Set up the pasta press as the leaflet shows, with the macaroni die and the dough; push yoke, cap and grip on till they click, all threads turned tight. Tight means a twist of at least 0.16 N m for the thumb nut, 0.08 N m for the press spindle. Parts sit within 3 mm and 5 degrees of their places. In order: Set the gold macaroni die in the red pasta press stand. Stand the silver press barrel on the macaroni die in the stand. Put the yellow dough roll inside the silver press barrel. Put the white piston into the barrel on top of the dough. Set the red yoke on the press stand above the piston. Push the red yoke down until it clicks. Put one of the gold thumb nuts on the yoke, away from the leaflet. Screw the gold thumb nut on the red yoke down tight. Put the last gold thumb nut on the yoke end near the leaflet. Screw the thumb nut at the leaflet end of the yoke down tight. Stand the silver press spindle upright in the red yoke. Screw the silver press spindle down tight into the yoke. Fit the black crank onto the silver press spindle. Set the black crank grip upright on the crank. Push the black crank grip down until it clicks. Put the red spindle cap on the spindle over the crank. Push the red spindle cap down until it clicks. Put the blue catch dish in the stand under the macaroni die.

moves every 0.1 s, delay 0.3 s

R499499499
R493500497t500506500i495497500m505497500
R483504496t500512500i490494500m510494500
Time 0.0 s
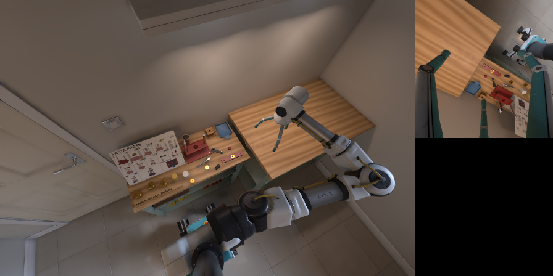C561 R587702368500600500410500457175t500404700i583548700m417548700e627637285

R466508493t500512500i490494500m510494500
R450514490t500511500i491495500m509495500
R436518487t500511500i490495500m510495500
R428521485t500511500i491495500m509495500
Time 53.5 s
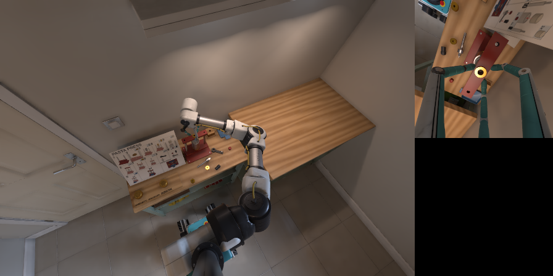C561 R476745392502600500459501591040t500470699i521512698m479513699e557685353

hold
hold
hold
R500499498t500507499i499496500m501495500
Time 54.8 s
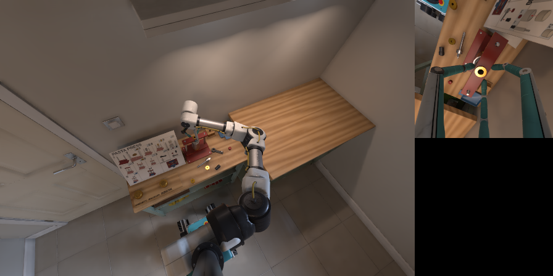C561 R476748392502600500459501591050t500466700i525515699m475515699e557686352

R499497499
R500489497i501500501
R501481495t500503500i499499501m502499501
R502480493500500501500t500509500i493496501m507496501
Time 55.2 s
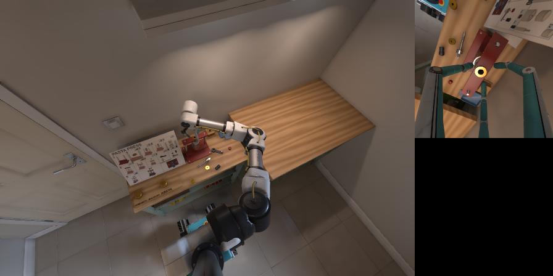C561 R476748392502600500459501591057t500465700i530517699m470517699e557686352

R502485492500500502500t500512500i489494500m510494500
R502491493t500512500i489494500m511494500
Rt500512500i489494500m511494500
Rt500503500i498499500m502499500
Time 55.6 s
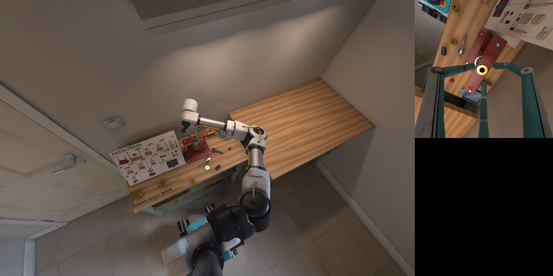C561 R476743391501600500459501591042t500473700i524514700m476514700e558685353

Rt500511496i486492495m514492495
Rt500503500i497498500m503498500
Rt500503501i497498501m503499501
Rt500500501i499499500m501499500
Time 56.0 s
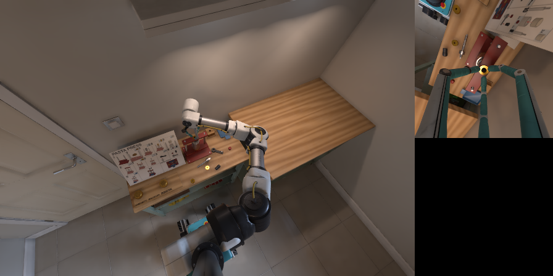C561 R476742390500600500459500591020t500484699i514508699m486508699e559684353

Rt500517493i478487490m522487490
R499501498t500501500i500501500m500500501
R499506498t500496502i506504503m494504503
R499511498
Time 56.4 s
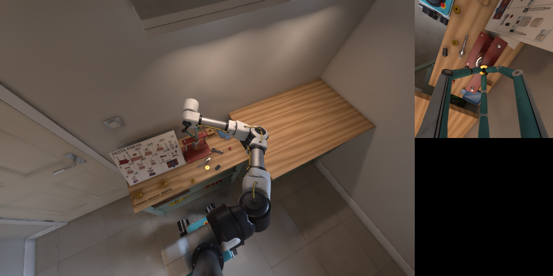C561 R476742390500600500459500591000t500492697i505502697m495502696e559684353

R499513499e502502499
R500513499
R500517498
R500518498t500499501
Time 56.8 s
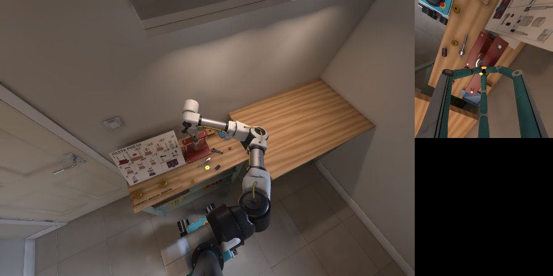C561 R476744390500600500459500591011t500488699i510505699m490505699e559685353

R500518499t500502499i497498499m503499499
Rt500508497i489494496m511494496
Rt500515495i481489492m520489492
Rt500524491i471483486m529484486
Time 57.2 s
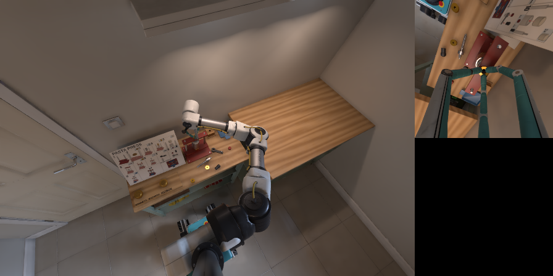C561 R476744392500600501459499591011t500488698i510506698m490505698e558685354

Rt500528488i465479480m531482481
R501512499t500524490i470483484m527486484
R503498495500497499500t500521492i474485486m526487486
R507485489500491499500t500519493i476485487m525488487
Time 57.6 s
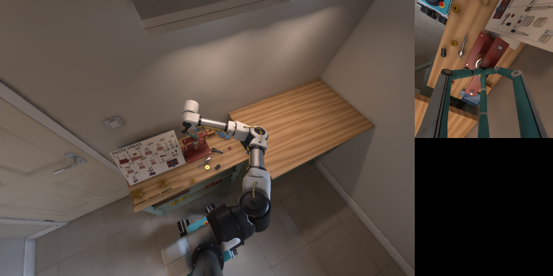C561 R476745392500600500458500591000t500493695i503502695m497499695e559685355

R516484474501478500500t500509497i486490493m514493493
R526489456501466500500t500490502i506501500m494503500
R533500443501456500500t500478504i520510503m480512503
R536510438500450500500t500479504i521511504m479514504
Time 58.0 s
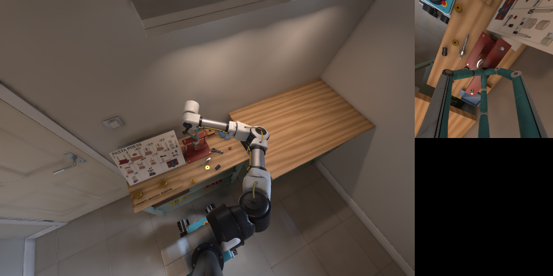C561 R479743387500600500450501587000t500494695i504503696m496501696e563684351

R536519439499446499500i515509503
R534527441499442499500
R528540450499440499500m499501500
R521552461499438500500e528505481
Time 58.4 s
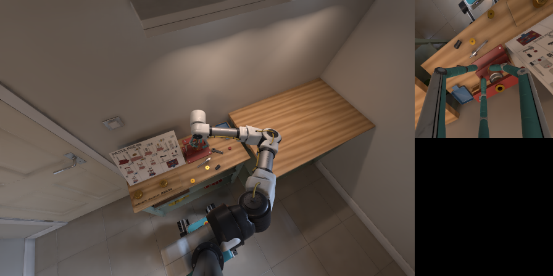C561 R489745369500600501414499550043t500472699i524513699m476514699e577683346

R513563475499440500500
R507569486499442500500
R503571493500445500500
R500570496500449500500
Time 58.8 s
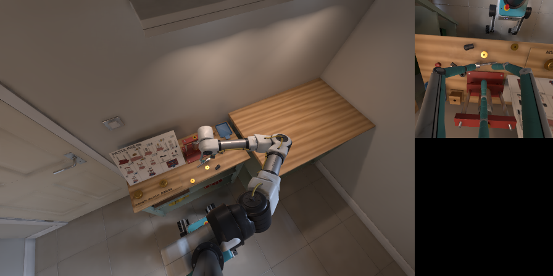C561 R496760356500600500401500485045t500472700i525514700m475514700e586685340

R500560497501456500500
R500548498501465500500
R500531499501476500500
R500518499500486500500
